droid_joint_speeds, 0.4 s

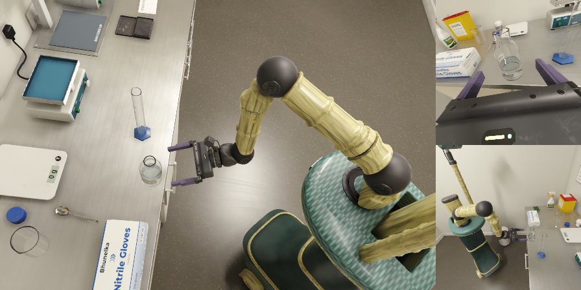R joints -19 65 12 123 150 75 -13, 493 366 83, 51 82 -26, 85 -52 0, 110. Torso joints 817. Camera 163 628 1053, 27 -39 -88, -65 -75 13

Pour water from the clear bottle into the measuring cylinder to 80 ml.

[-0.11, 0.13, 0.06, -0.41, 0.08, -0.26, 0.09, 0.07, 0.000]
